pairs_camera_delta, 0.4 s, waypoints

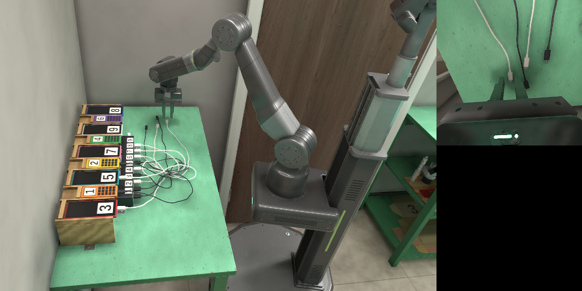R -216 -131 1542, -11 79 61, -98 0 -18, 21. Camera 895, 11 -79 -61

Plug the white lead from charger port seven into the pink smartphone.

position x=-5 y=+20 z=+11 rotation rx=-0.4 ry=-0.5 rz=-0.3
